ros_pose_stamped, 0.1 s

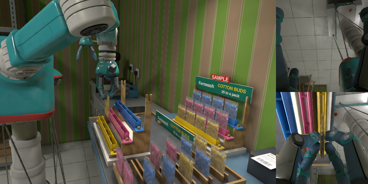R 304 -277 211, 0 -1 -100, -64 77 -1, 10, tips 0 -11 124, 13 0 123, 0 13 123, -12 0 123. L 332 269 321, 0 0 -100, 62 -78 0, 126, tips 0 73 123, 73 0 123, 0 -73 123, -73 0 123. Base. Camera 108 -936 372, 43 88 -21, 90 -43 3
right_pose: {position: {x: 0.3039, y: -0.2770, z: 0.2112}, orientation: {x: 0.340, y: -0.940, z: 0.004, w: 0.001}}
right_gripper: {position: 0.0104}
right_thumb: {thumb_x: 0.0000, thumb_y: -0.0108, thumb_z: 0.1237}
right_index: {index_x: 0.0129, index_y: 0.0000, index_z: 0.1234}
right_middle: {middle_x: 0.0000, middle_y: 0.0130, middle_z: 0.1230}
right_ring: {ring_x: -0.0115, ring_y: 0.0000, ring_z: 0.1232}
left_pose: {position: {x: 0.3323, y: 0.2686, z: 0.3213}, orientation: {x: 0.944, y: 0.329, z: -0.001, w: 0.002}}
left_gripper: {position: 0.1261}
left_thumb: {thumb_x: 0.0000, thumb_y: 0.0727, thumb_z: 0.1231}
left_index: {index_x: 0.0728, index_y: 0.0000, index_z: 0.1231}
left_middle: {middle_x: 0.0000, middle_y: -0.0728, middle_z: 0.1231}
left_ring: {ring_x: -0.0728, ring_y: 0.0000, ring_z: 0.1231}
base: {forward: 0.0000, left: 0.0000, turn_left: 0.000}

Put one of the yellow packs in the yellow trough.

right_pose: {position: {x: 0.3093, y: -0.2255, z: 0.2001}, orientation: {x: 0.339, y: -0.941, z: 0.003, w: 0.000}}
right_gripper: {position: 0.0000}
right_thumb: {thumb_x: 0.0000, thumb_y: -0.0056, thumb_z: 0.1212}
right_index: {index_x: 0.0055, index_y: 0.0000, index_z: 0.1202}
right_middle: {middle_x: 0.0000, middle_y: 0.0070, middle_z: 0.1204}
right_ring: {ring_x: -0.0060, ring_y: 0.0000, ring_z: 0.1206}
left_pose: {position: {x: 0.3320, y: 0.2689, z: 0.3215}, orientation: {x: 0.944, y: 0.329, z: -0.001, w: 0.002}}
base: {forward: 0.0002, left: 0.0000, turn_left: 0.000}
